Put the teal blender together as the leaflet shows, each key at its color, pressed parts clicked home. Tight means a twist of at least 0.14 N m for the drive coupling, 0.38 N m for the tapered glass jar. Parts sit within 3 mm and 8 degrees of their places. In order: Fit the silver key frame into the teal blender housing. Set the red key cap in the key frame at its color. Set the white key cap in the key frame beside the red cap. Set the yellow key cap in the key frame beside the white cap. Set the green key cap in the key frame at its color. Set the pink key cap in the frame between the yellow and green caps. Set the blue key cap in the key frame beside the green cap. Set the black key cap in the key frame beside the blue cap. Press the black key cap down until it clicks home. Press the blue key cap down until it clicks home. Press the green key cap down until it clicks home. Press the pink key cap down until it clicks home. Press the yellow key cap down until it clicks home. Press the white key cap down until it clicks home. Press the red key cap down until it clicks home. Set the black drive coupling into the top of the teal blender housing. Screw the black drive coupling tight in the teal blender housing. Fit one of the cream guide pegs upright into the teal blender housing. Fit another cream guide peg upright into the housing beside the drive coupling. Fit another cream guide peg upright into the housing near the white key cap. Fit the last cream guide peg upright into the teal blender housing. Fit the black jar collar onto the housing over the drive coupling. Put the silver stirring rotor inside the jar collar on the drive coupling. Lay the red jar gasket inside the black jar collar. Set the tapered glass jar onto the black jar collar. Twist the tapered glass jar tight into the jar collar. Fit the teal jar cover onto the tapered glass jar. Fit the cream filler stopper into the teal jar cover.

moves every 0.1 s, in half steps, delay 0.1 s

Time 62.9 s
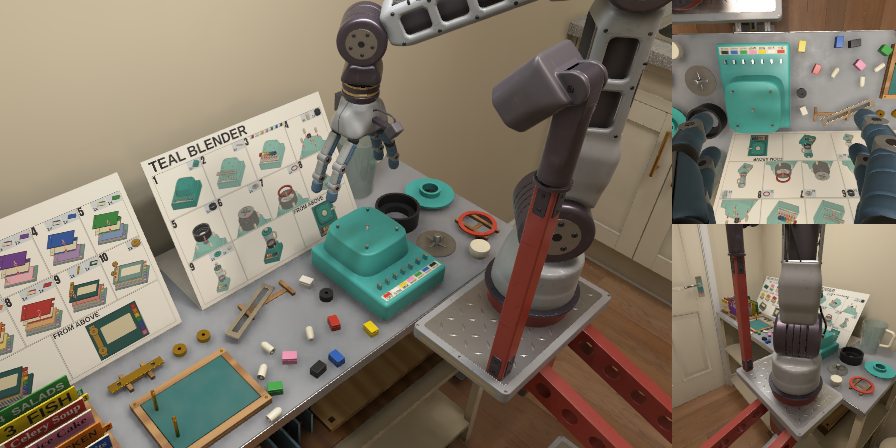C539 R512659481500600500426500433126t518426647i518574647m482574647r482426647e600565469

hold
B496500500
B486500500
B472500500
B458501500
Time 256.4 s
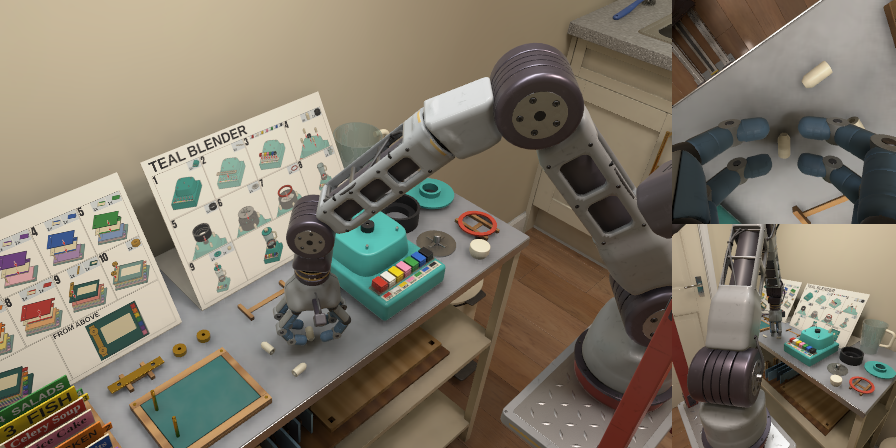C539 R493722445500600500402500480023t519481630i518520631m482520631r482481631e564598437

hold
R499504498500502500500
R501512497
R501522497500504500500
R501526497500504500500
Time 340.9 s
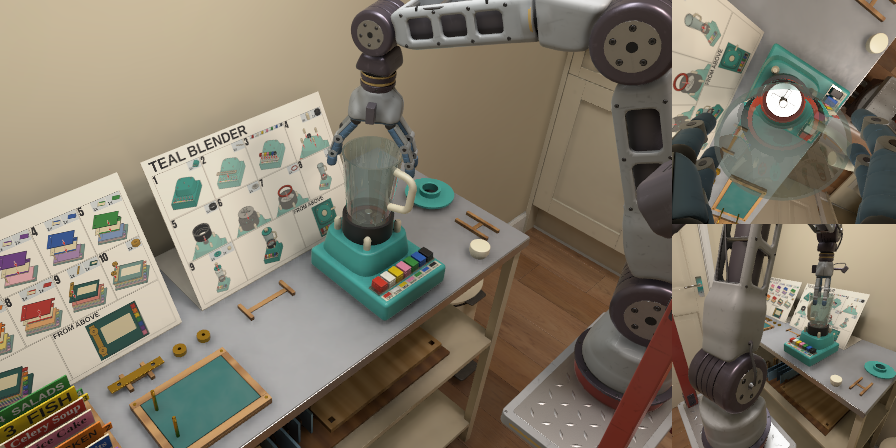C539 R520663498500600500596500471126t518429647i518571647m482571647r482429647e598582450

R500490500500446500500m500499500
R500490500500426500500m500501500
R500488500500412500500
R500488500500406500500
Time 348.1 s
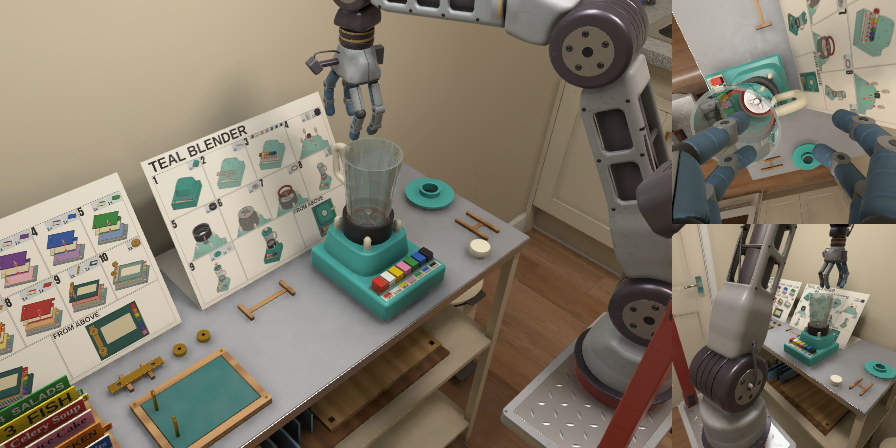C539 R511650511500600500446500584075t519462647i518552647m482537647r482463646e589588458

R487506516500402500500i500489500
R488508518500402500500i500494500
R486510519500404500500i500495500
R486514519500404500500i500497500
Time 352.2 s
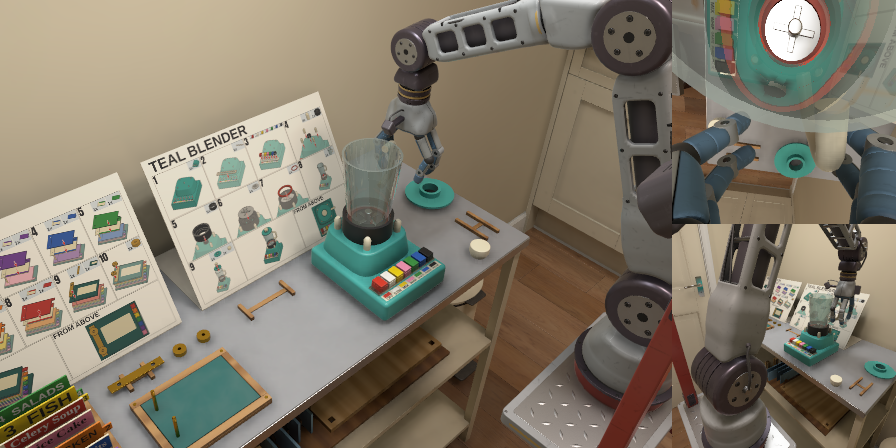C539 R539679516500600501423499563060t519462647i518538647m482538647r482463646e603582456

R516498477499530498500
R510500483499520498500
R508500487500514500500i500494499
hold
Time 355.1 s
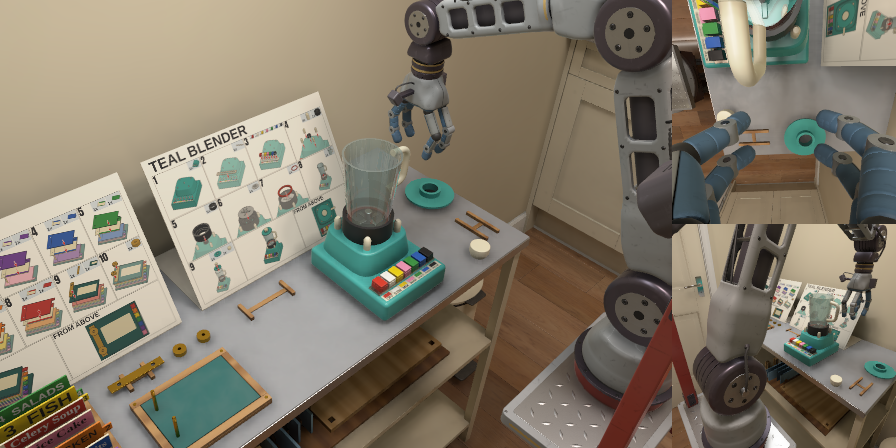C539 R547676531500600500442500581060t519462647i518538646m482538647r482463646e604583462

R535584568502552499500
R534586566502552499500
R534586566503550501500
R534584566503548501500
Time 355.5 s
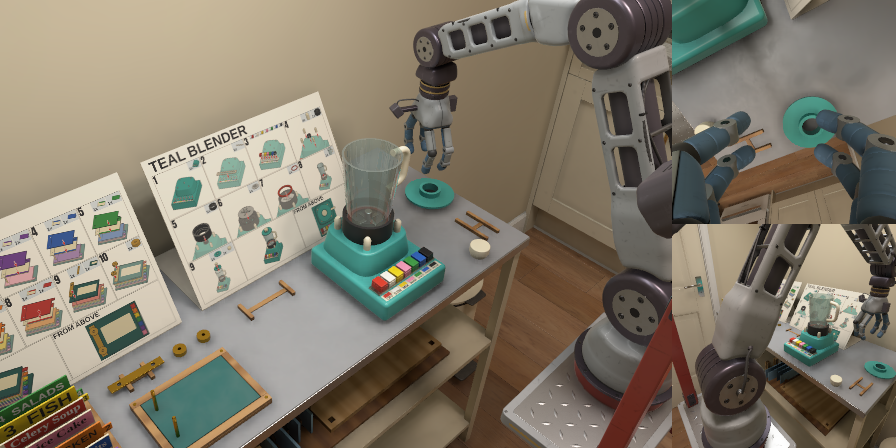C539 R553692544500600499472501596060t519462647i518538646m482538647r482463646e601588472

R533582562500542500500
R528574551500532500500
R520558540503522501500
R513540525503514501500
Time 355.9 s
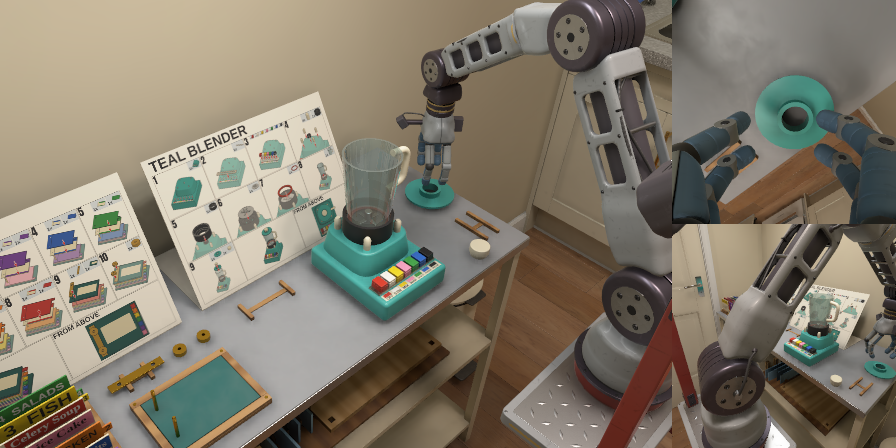C539 R560708556500600499500501600060t519462647i518538646m482538647r482463646e599596485

R507526514500508500500
hold
R501504502
hold
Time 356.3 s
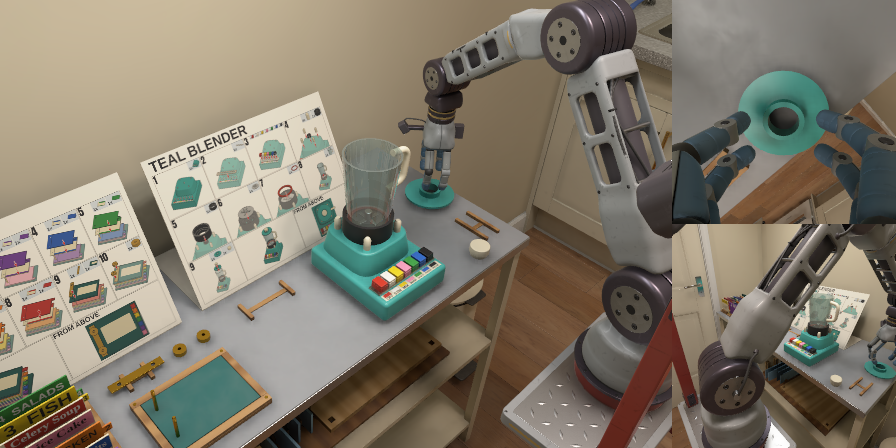C539 R561713559500600500505500600060t519462647i518538646m482538647r482463646e598599490

R500500500
R500500500
R500506500
R499514498
R499524498
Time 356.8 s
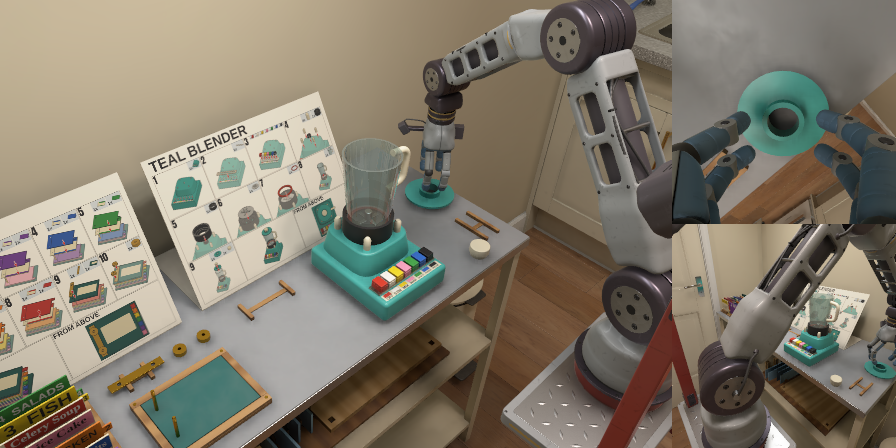C539 R561714559500600500505500600060t519462647i518538646m482538647r482463646e598599490

R497530499
R498530501
R500524500
R500516500
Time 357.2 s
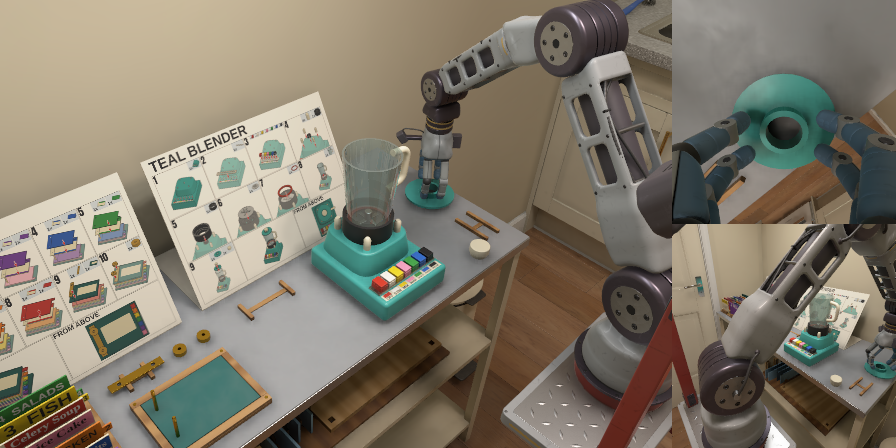C539 R561720559500600500505500600060t519462647i518538646m482538647r482463646e596601492

R500510500
hold
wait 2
Rt500504500i500497500m500496500r500503500
Rt500507500i500493500m500493500r500507500
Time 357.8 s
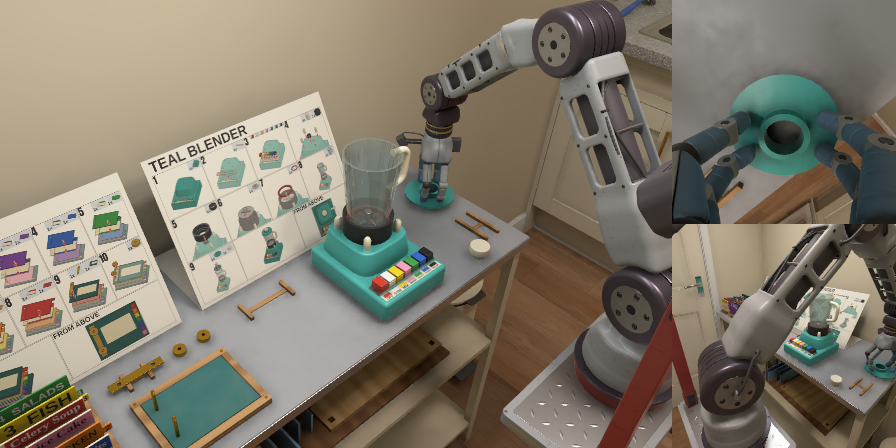C539 R561722559500600500505500600059t519463647i518538646m482537647r482463646e596602493

Rt500510500i500490500m500490500r500510500
Rt500510500i500489500m500489500r500511500
Rt500503499i500496499m500495499r500504499
Rt500507498i500490498m500489497r500510498
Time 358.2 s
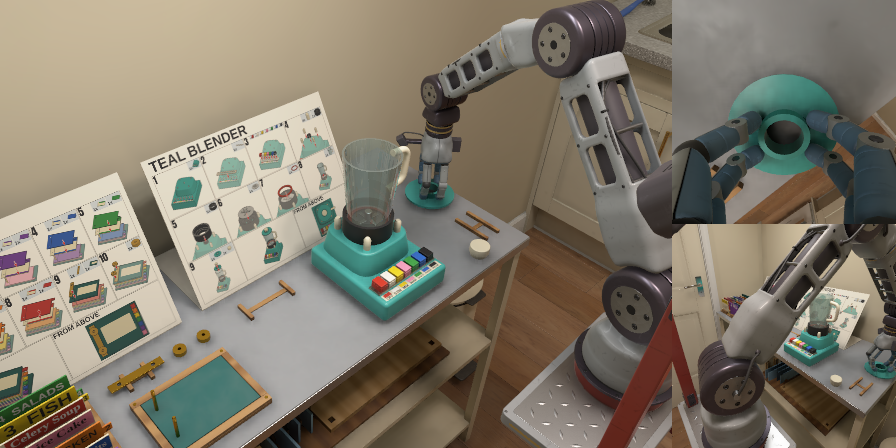C539 R561722559500600500505500600038t519473647i518527646m482527647r482473646e596602493

Rt500503500i500498500m500498500r500501500
Rt500501500m500498500r500501500
Rt500505499i500492498m500492498r500508498
R500502500t500510497i500484495m500484495r500515495
Rt500511497i500483495m500483495r500517495
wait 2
R500484500
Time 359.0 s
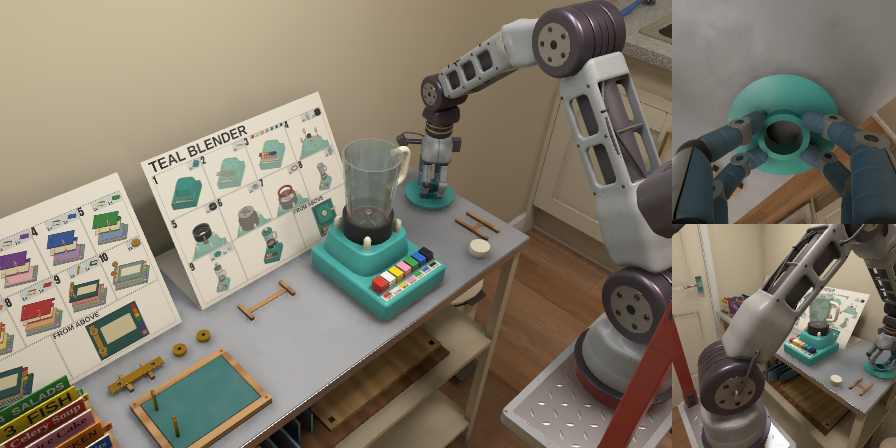C539 R561722559500600500505500600032t519476646i518524646m482523646r482477645e596602493

R500462500
R499430498
R497404495
R492390489
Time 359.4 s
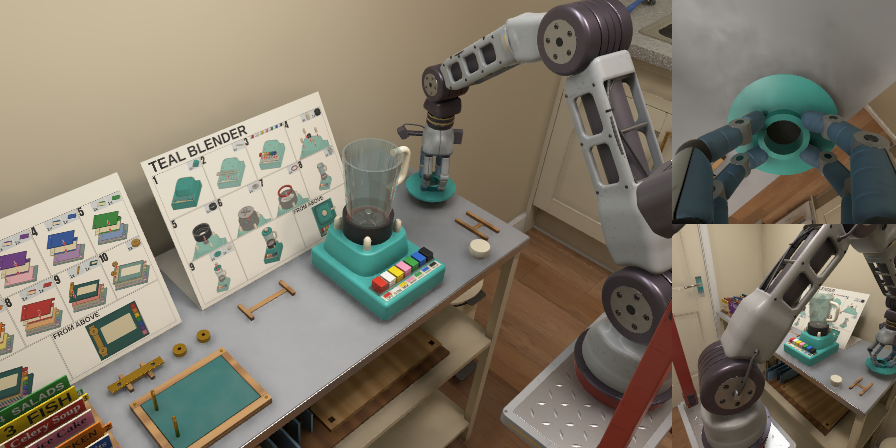C539 R560711558500600500505500600031t519476646i518524646m482523646r482476646e599597487

R489388484i500486496m500486496r500515496
R484388477
R480390468
R476396458
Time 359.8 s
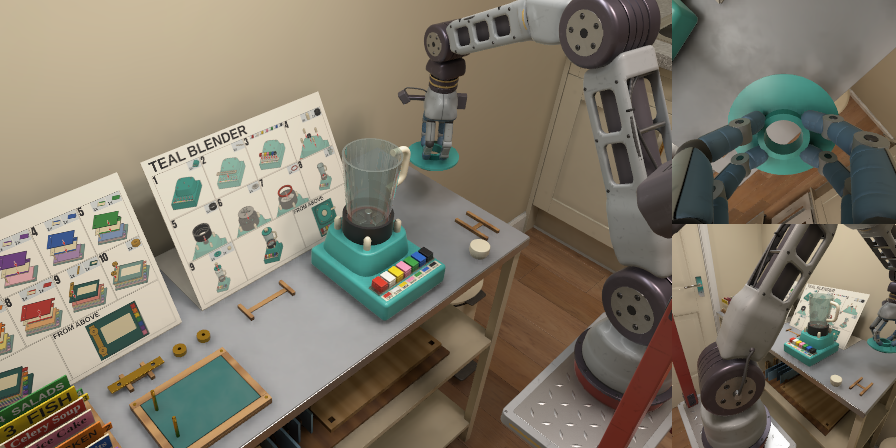C539 R558687554500600500505500600032t519476646i518524646m482523646r482477646e602590477

R472400453t499508497i500487496m500487496r500513496
R468404447
R463410440500500500500i500488496
R459416434i500487496
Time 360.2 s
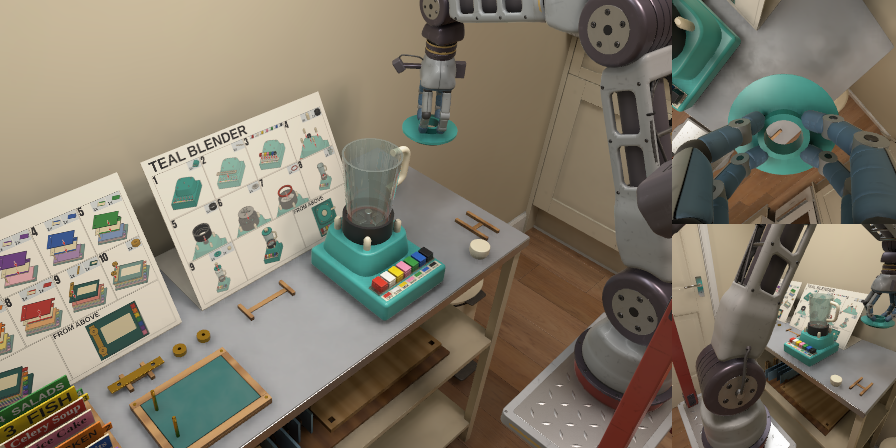C539 R552668545500600500505500600032t518476646i518524646m482523646r482477646e604586469

R455422429t500510497i500485495m500485495r500515495
R454430423
R452440417
R448450412
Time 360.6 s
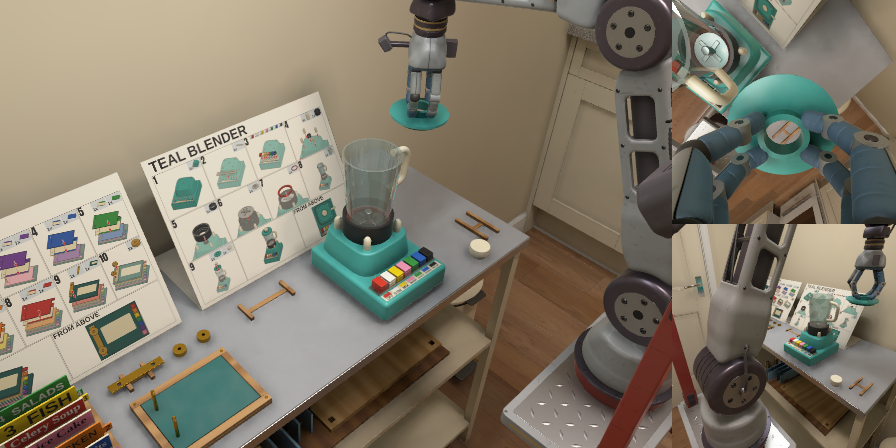C539 R543651530500600501505499600032t519476646i518524646m482523646r482477646e605582459

R444460410
R443476408
R447492410
R457514428
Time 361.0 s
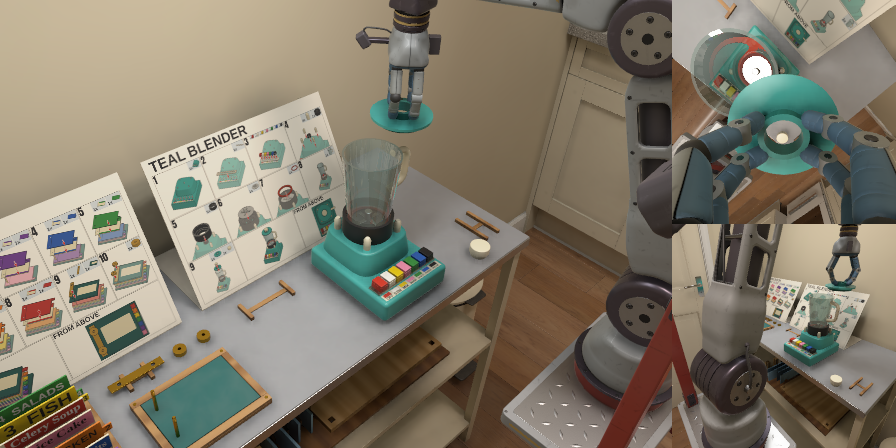C539 R530643508500600501505499600032t519476646i518524646m482523646r482477646e605580449

R470532450
R483534473
R494524487
R499512498
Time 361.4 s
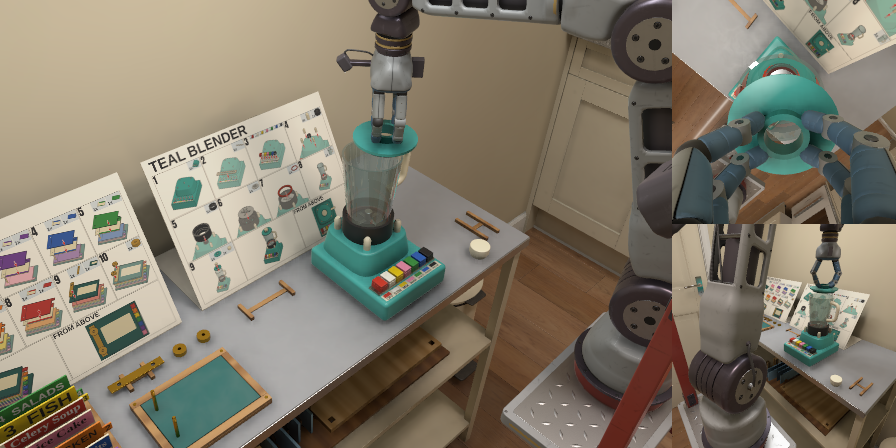C539 R525648498500600501505499600032t519476646i518524646m482523646r482477646e604580447

R500504500
hold
hold
R494502502
R488504501
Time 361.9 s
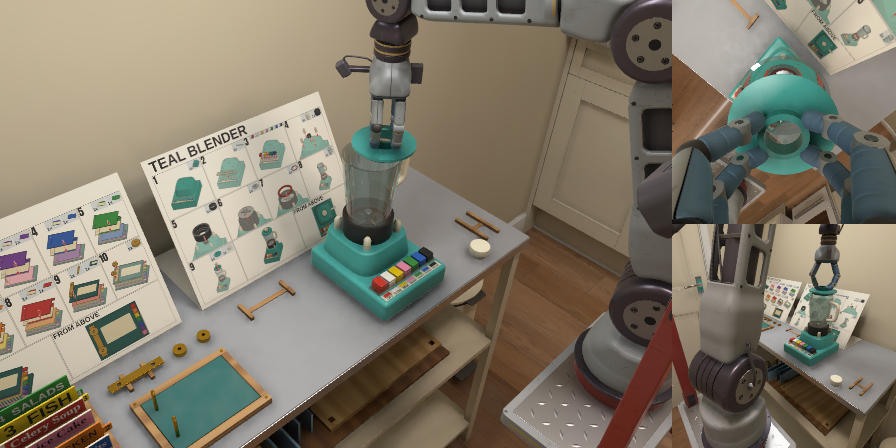C539 R525649498500600500505500600032t519476646i518524646m482523646r482477646e603580448

R481508501
R478508500
R482510503
R491508501
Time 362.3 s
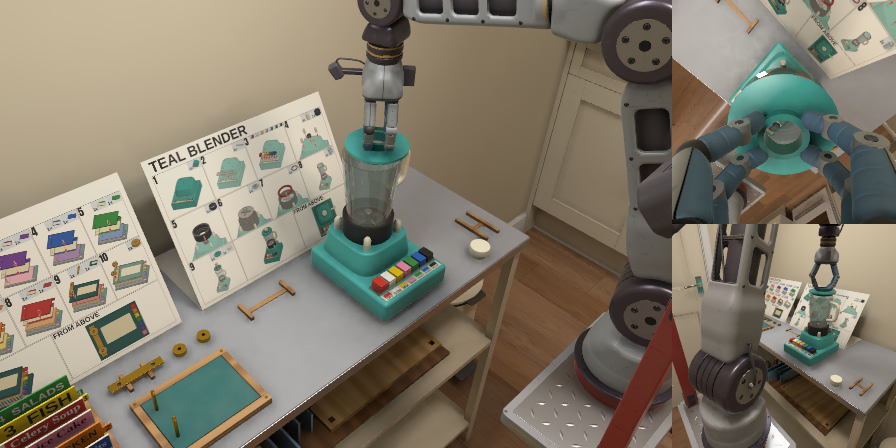C539 R521651498500600500505500600032t519476646i518524646m482523646r482477646e601581449

R497508499
R499506498
R500506500
R500504500
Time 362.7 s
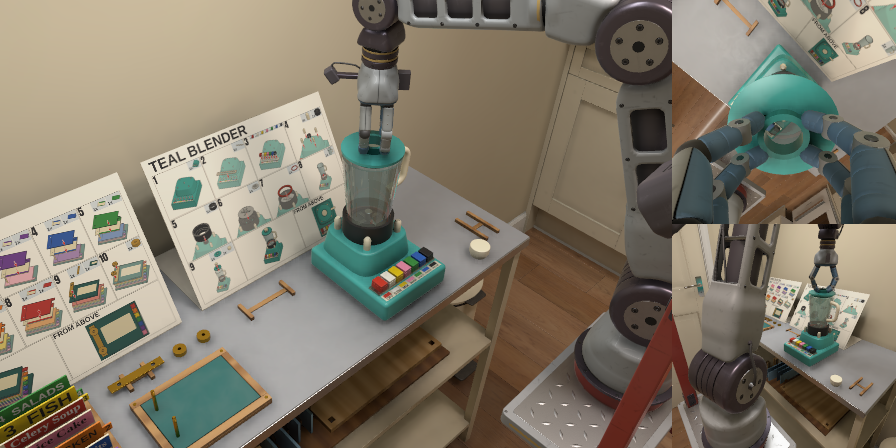C539 R520653498500600500505500600032t519476646i518524646m482523646r482477646e600581449

R500504500
R500504500
hold
hold
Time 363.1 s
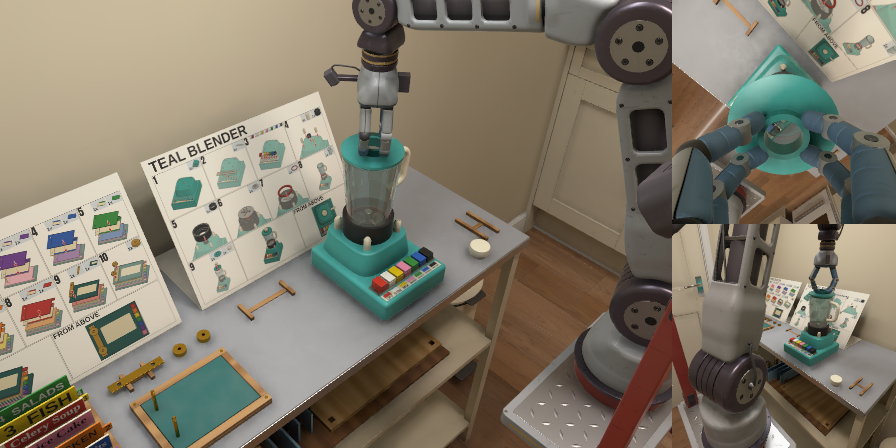C539 R520654498500600500505500600032t519476646i518524646m482523646r482477646e600581449

hold
R500502500
hold
R500504500
R502504499
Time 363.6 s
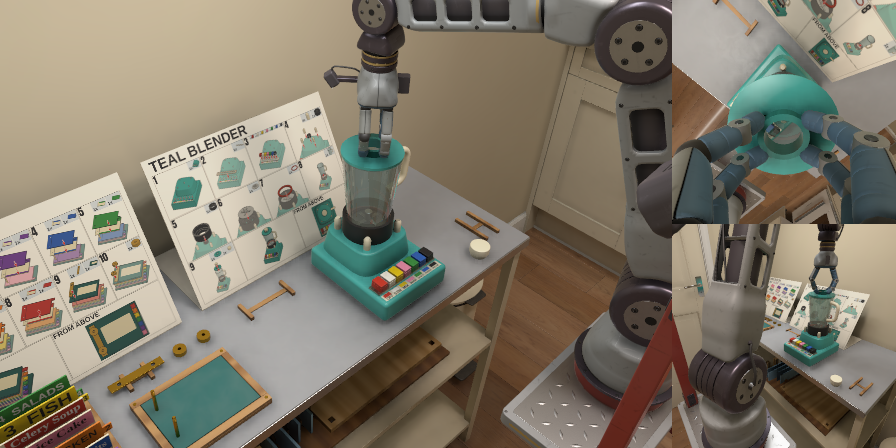C539 R520654498500600500505500600032t519476646i518524646m482523646r482477646e600581449

R500506500
R500506500
R500508500
R500512500
R500514500
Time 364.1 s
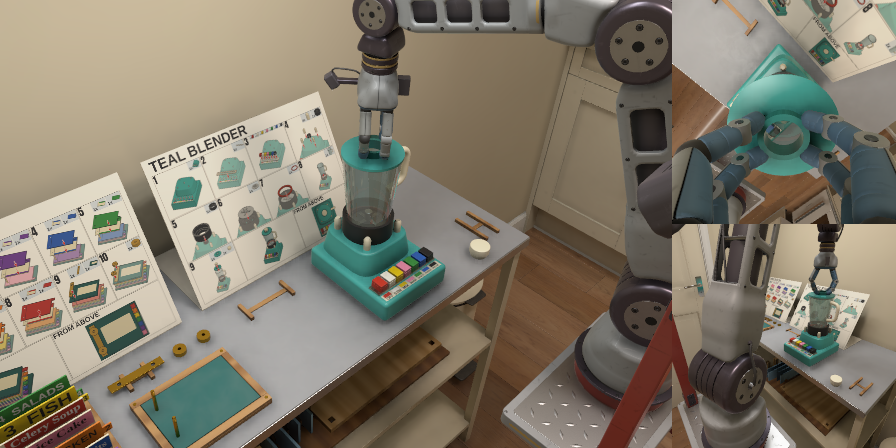C539 R520655498500600500505500600031t519476646i518523645m482523645r482477645e600581449

R500516500
R500518500
R500518500
R500518500
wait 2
R500520500
hold
R500520500
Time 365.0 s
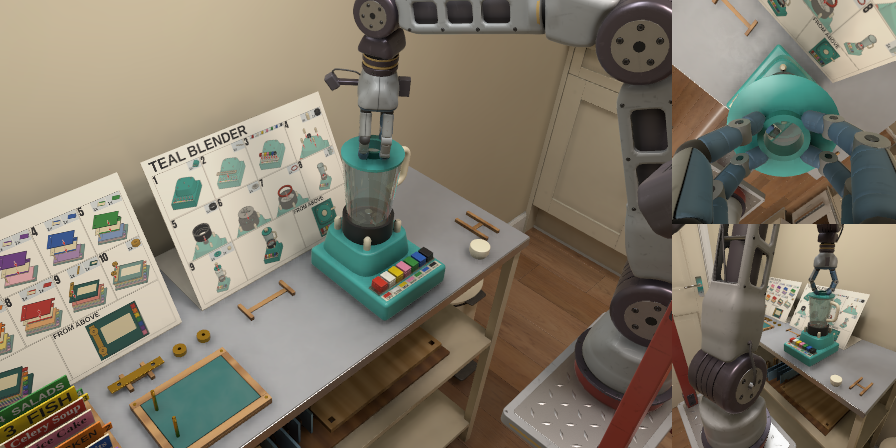C539 R520656498500600500505500600031t519476645i518524645m482523645r482477645e600581449

R500520500
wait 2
R500512500t500505499i500492498m500492498r500508498
R500504500t500501500i500499500m500499500r500501500
R500502500t500499500i500501500m500501500r500499500
R500500500
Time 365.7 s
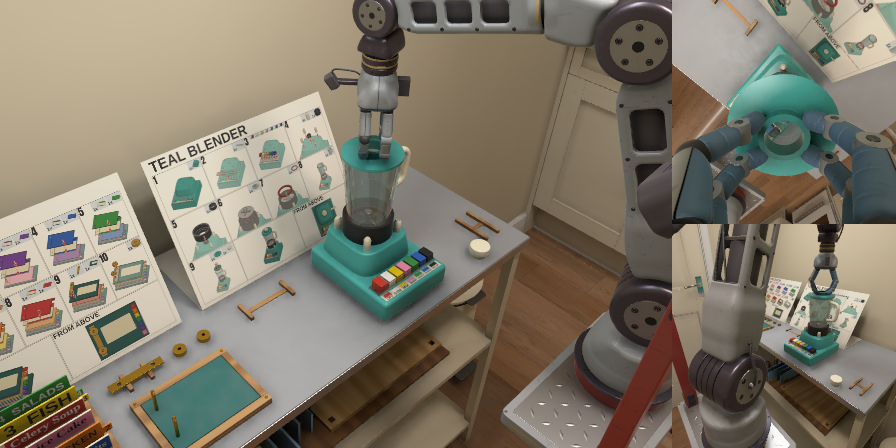C539 R520655498500600500505500600035t519475646i518526645m482525645r482475645e600581449

R500498500t500499500
R500496500t500499500i500501500m500501500r500499500
Rt500495500i500505500m500505500r500495500
R500494500t500489501i500510501m500511501r500489501
R500480500t500492501
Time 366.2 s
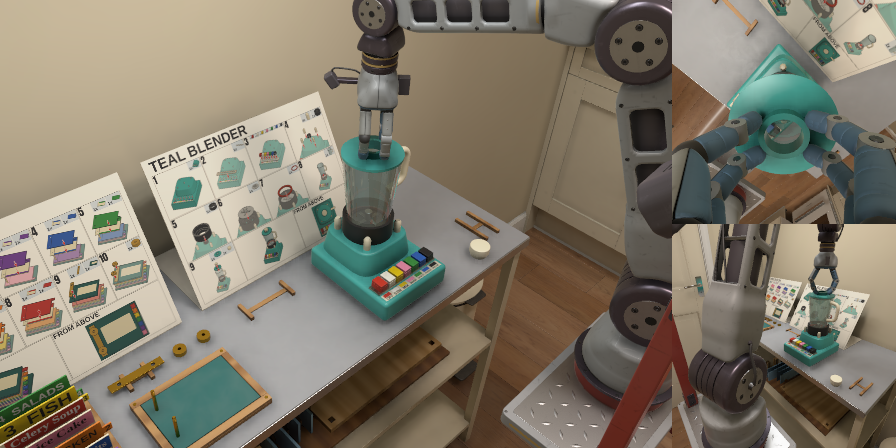C539 R520655498500600500505500600041t519471646i518529646m482528646r482472645e600581449

R505468497r500494501
R531470481500506500500
R560482468500514500500
R582508467500522500500
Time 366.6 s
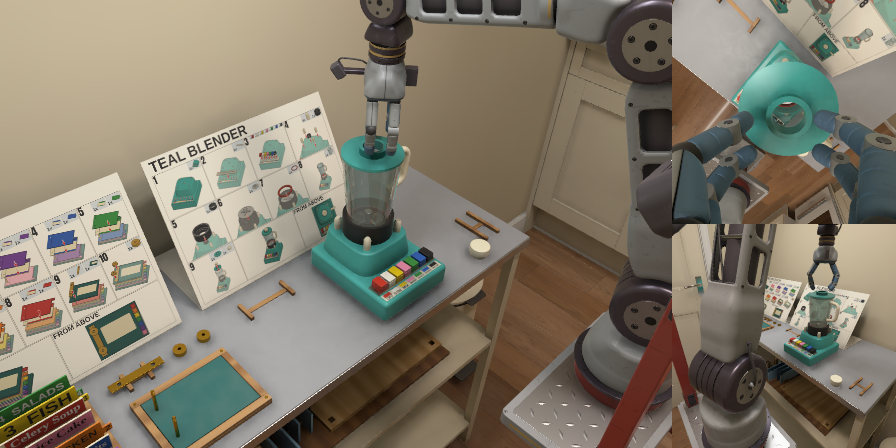C539 R527649495500600500510500600055t519465647i518536646m482536646r482465646e607579445

R593538477500528500500t500499500
R593558487500532500500
R590566493500534500500
R585572500499536498500
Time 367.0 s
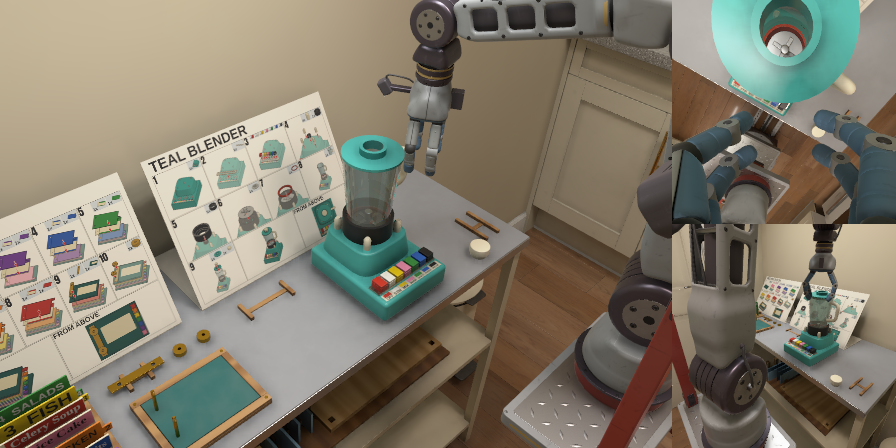C539 R544658491499600500529500596055t519464647i518536646m482536646r482464646e618576439

R583572503499538498500
R579576508500540500500
R577578512502540499500
R572582516502540499500
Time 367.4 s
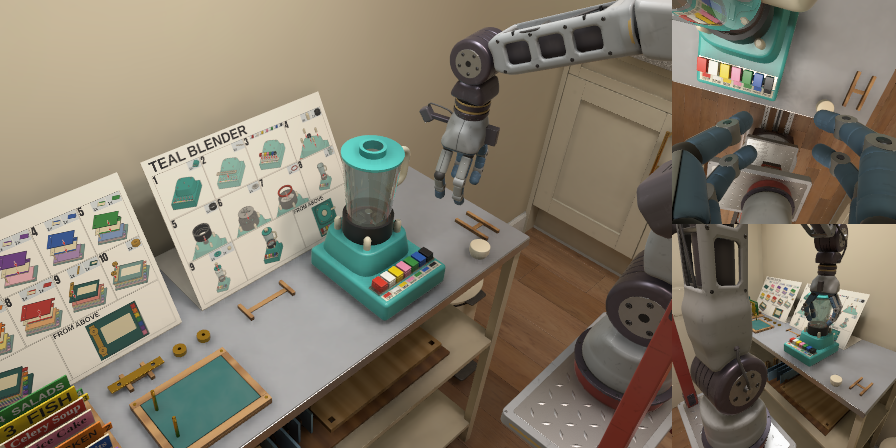C539 R563677493500600500558500581056t519464647i518536646m482536646r482464646e626575435

R569584518500540500500
R566586522500538500500
R560588527502534499500
R550590533502530499500
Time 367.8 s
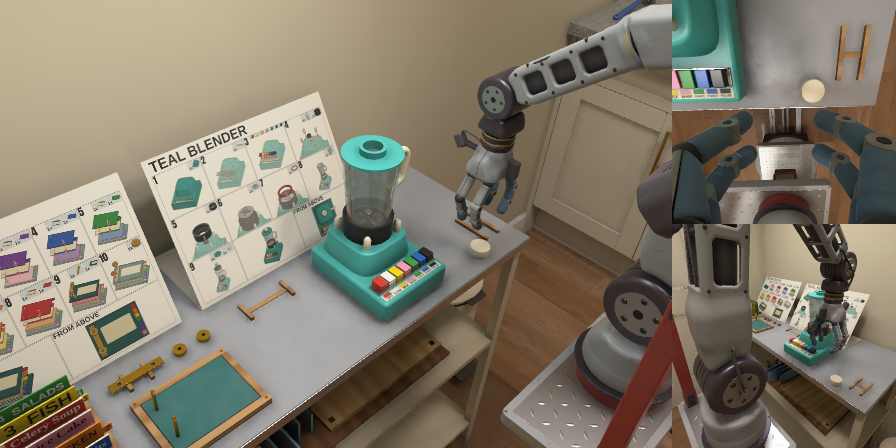C539 R577695498500600500579500562056t519464647i518536646m482536646r482464646e624575439

R539586539502528499500
R520574540500522500500
R503556537500514500500
R493536529502508499500
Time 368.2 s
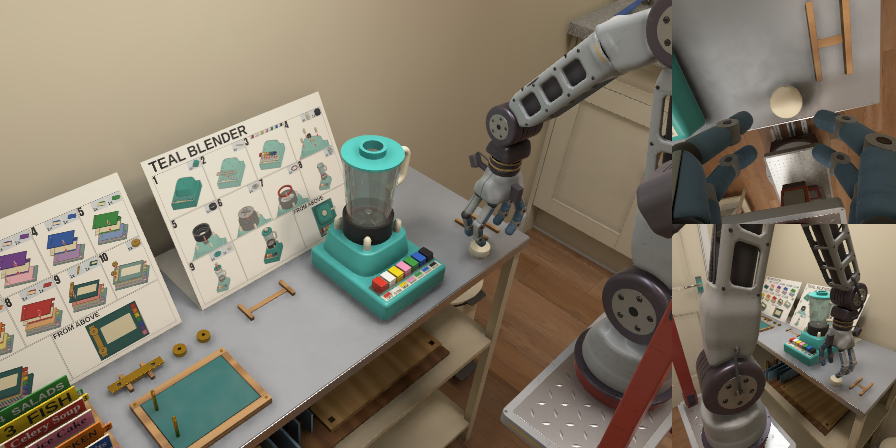C539 R582711506500600499588501548056t519464647i518536646m482536646r482464646e616578453

R491520518502504499500
hold
hold
hold
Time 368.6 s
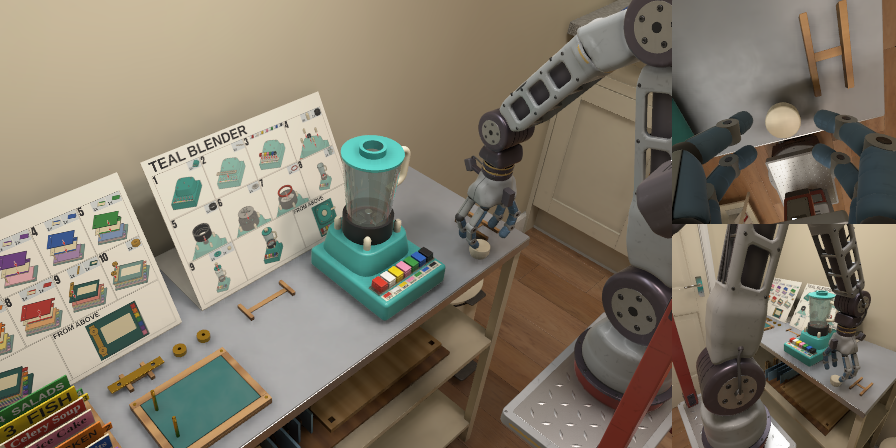C539 R581714508500600500589500546056t519464647i518536646m482536646r482464646e614580457

R498506501
R498514501
R498524501500502500500
R498530501
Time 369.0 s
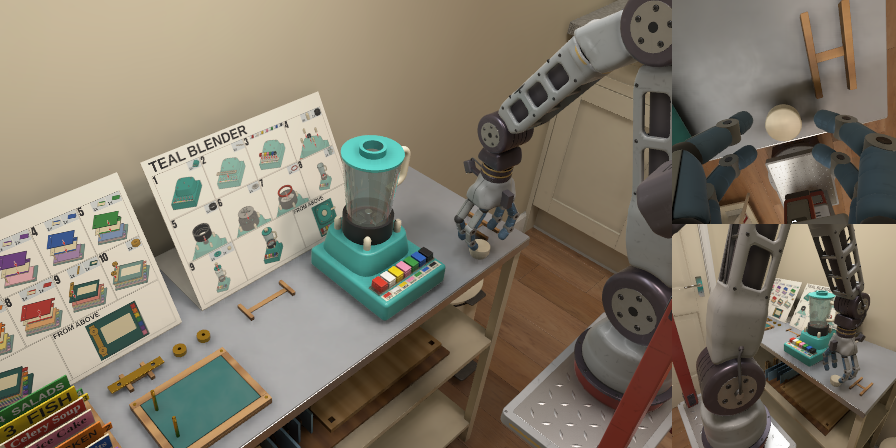C539 R581717509500600500589500546056t519464647i518536646m482536646r482464646e612580459

R498530501
R500526500
R500518500
R500512500
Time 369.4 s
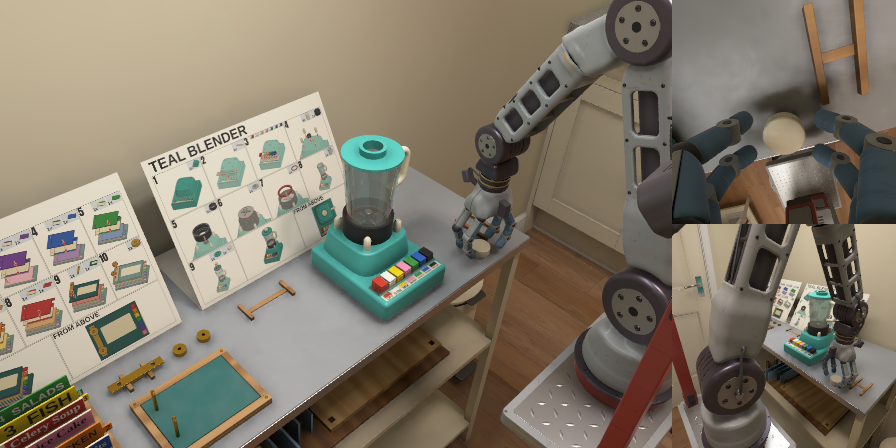C539 R581722509500600500589500545056t519464647i518536646m482536646r482464646e609582463

hold
hold
hold
Rt500504500i500497500m500497500r500503500
Rt500507500i500493500m500493500r500507500
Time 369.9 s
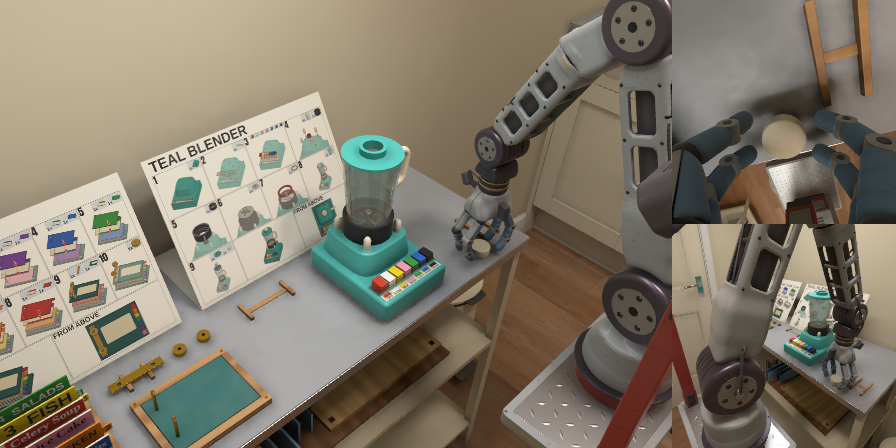C539 R581723509500600500589500545055t519464647i518536646m482536646r482465646e609582464

Rt500510500i500490500m500490500r500510500
Rt500511500i500489500m500489500r500511500
hold
Rt500506498i500492498m500492498r500508498
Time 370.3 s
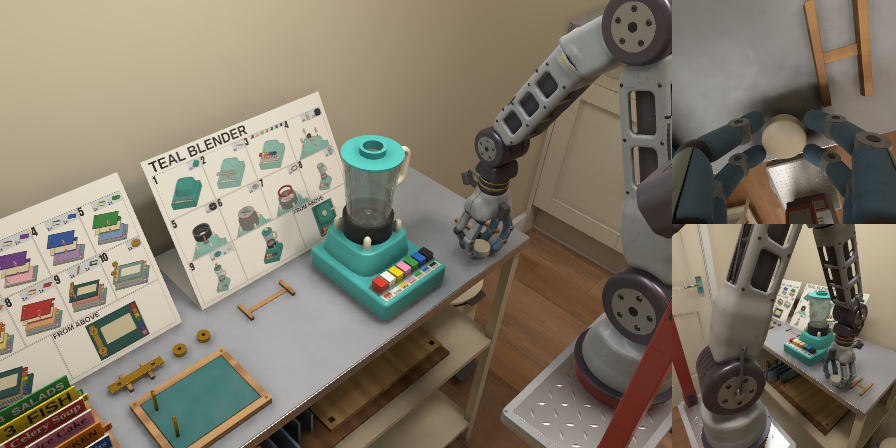C539 R581723509500600500589500545030t519477647i518524646m482524647r482476646e609582464

Rt500501500i500499500m500499500r500501500
Rt500502500i500498500m500497500
Rt500506499i500491498m500491498r500509498
Rt500514495i500480493m500480493r500521493
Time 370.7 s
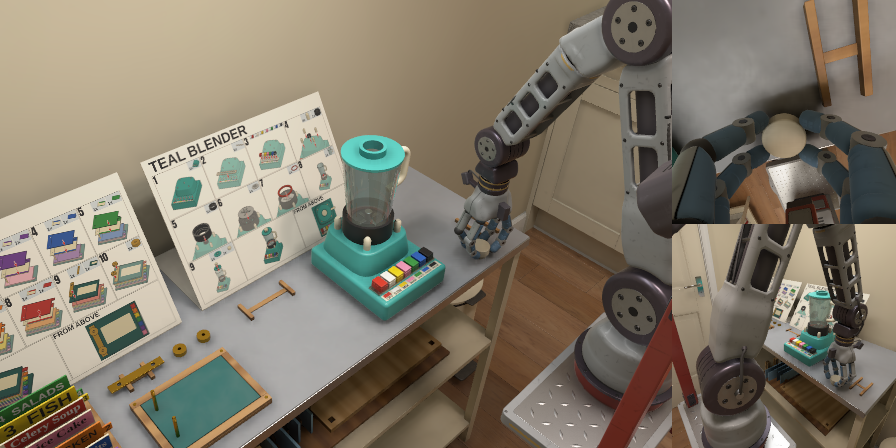C539 R581723509500600500589500545024t519480646i518521646m482521646r482478646e609582464

Rt500516493i500477490m500477490r500525490
Rt499511496i500485495m500484494r500516494
Rt499509497i500487496m500486495r500514495
Rt499508497i500488496m500487496r500513496
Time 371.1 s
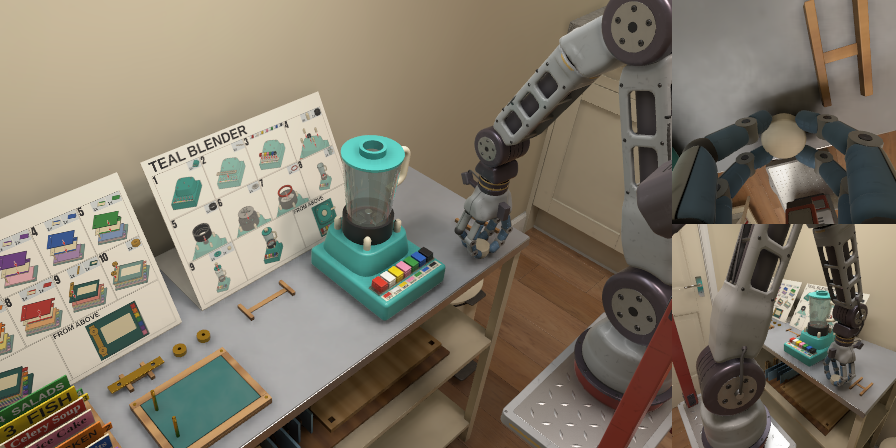C539 R581723509500600500589500545020t519482646i518519645m482519645r482481646e609582464

Rm500488496r500512496
Rt499508497i500489496
Rt499507497m500489496r500511496
R500490500i500490496
R500474500m500490496
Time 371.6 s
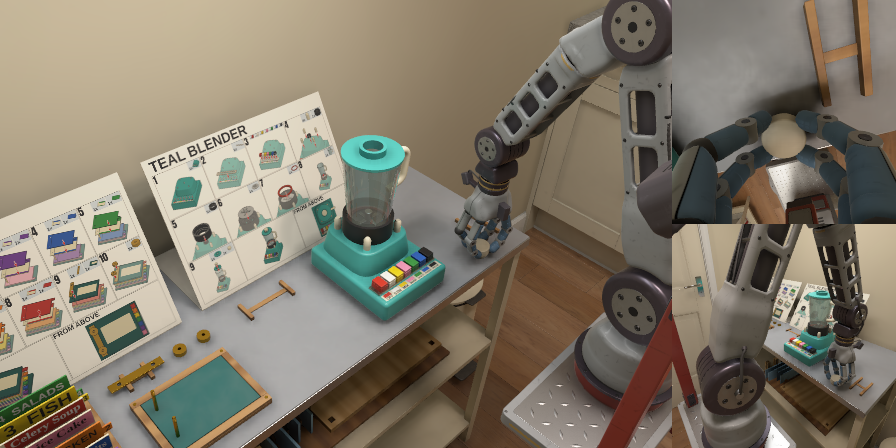C539 R581723509500600500589500545021t519482646i518519645m482519646r482481646e609582464

R497446499m500489496r500512496
R494418499500502500500t499509497i500488496m500487495r500513495
R486396497500504500500t499511496i500485495m500484494r500516494
R477390494500506500500
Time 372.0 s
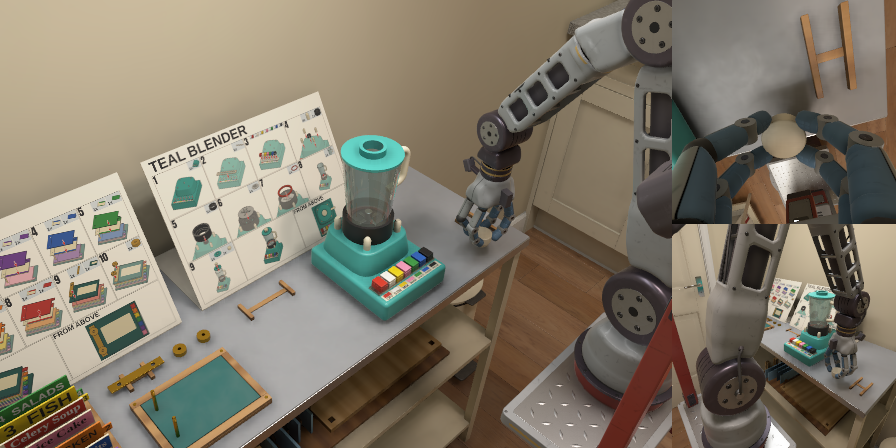C539 R580712509500600500589500545021t519482645i518519645m482519645r482481646e614579455

R465390492500508500500t499512495i500482493m500481492r500518492
R456392489500510500500t499513495i500480492m500479492r500520492
R448396488500510500500t499514494m500479491r500521491
R442398487498508501500
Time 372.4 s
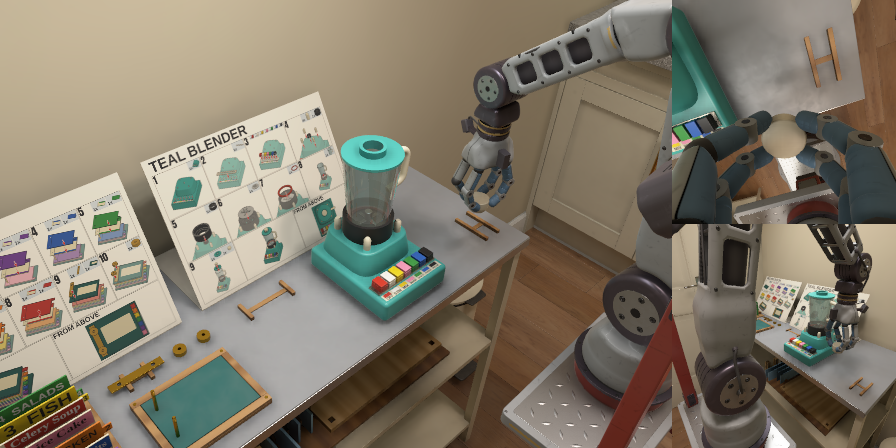C539 R572685506500600501592500539020t519482645i518518645m482518645r482482645e623576440

R436402486498508501500r500520492
R431408482499510498500t499513495
R426412481499512498500
R421416482498510501500
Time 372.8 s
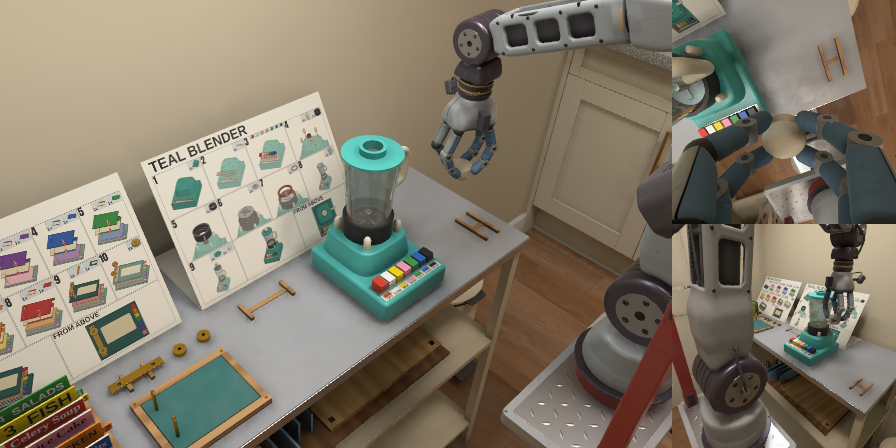C539 R558664503500600501595499532020t519482645i518518645m482518645r482482645e622576439

R416422481498510501500
R412426478500510500500
R408436476500508500500m501480492
R405446476498506501500
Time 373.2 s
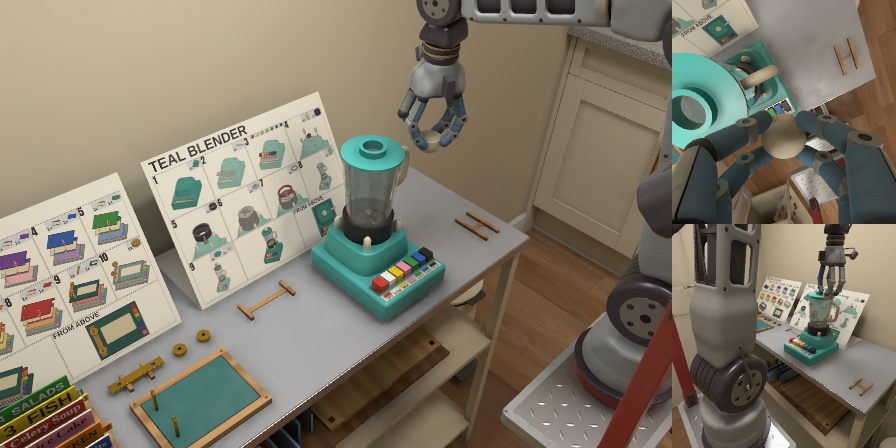C539 R540647498500600501597499525020t519482645i518518645m482518645r482481645e614577442

R410470480498506501500
R427498483
R450516488
R475522493501502502500t499511496i501483494m501483494r501518493
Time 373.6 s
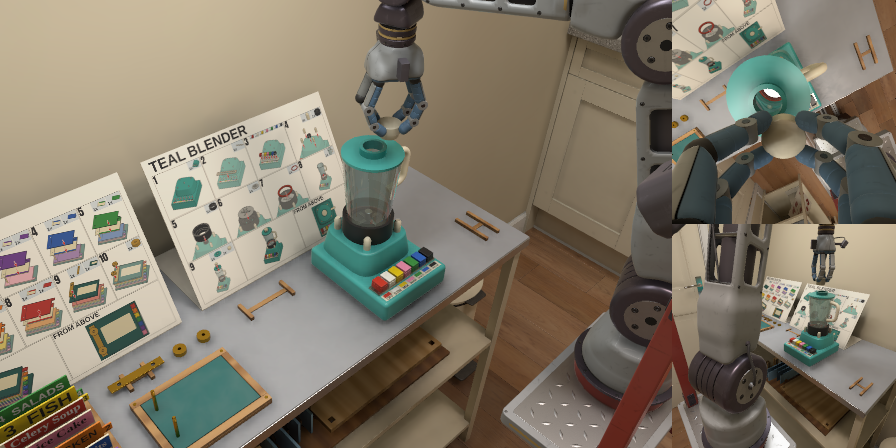C539 R523643494501600500598499522020t519482645i518518645m482518645r482481645e603580446

R492518498t499509497i501486495m501485495r501515495
Rt499508498i501488496m501488496r501513496
R500502500498500501500t499508497i501488495m501488495r501513495
Ri501489496m501488496r501513495
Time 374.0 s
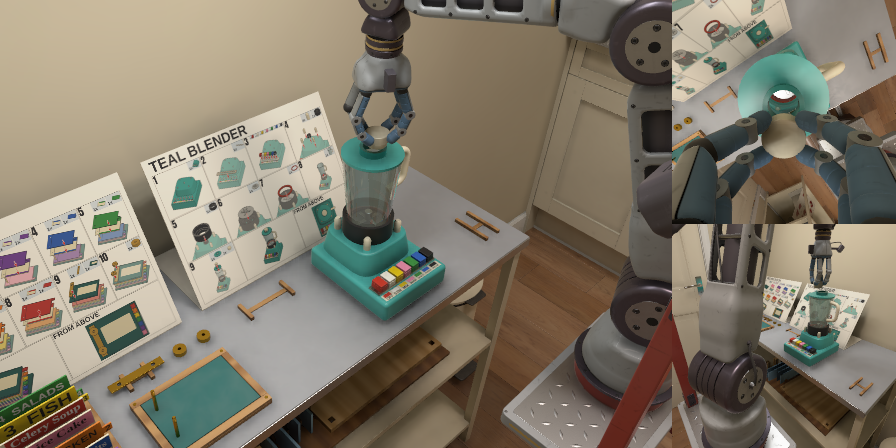C539 R521645493500600501598500521020t519482646i518518645m482519645r482481646e603580446

Rt499507497i501490496m501489496r501512495
R499502503i501490497m501490497r501511497
R498504511i501489496m501489496r501512496
R497508517t499509497i501488496m501487496r501512496
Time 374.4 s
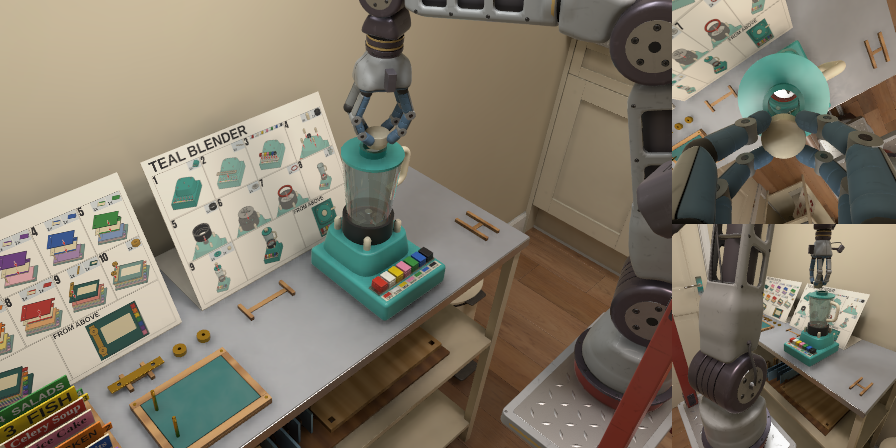C539 R521646493500600500598500521021t519481646i518518645m482519645r482482645e602580447

R496512522
R495512521
R496512512
R501510504i501489497m501488496r501511496
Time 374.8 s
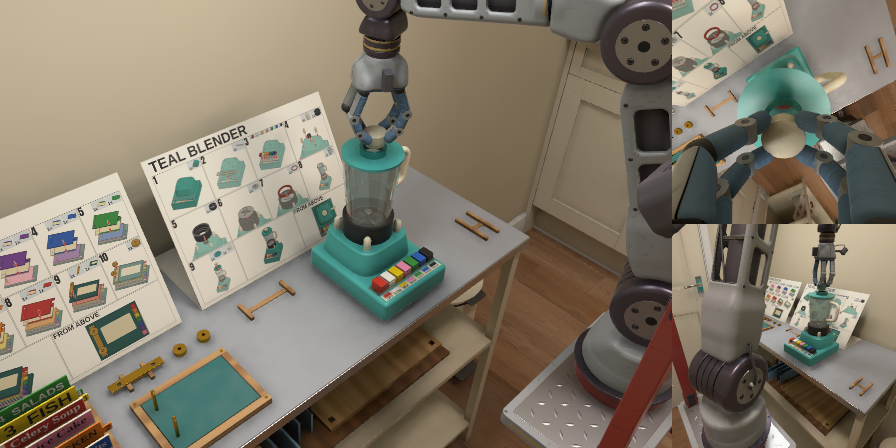C539 R520648497500600500598500521020t519481646i518518645m482519646r482482645e601581448

R501508502i501490497m501488496r501511496
R500506500t499508497i501490497m501488496r501511496
Ri501490496m501489496r501510496
R500504500i501490496m501489496r501510496
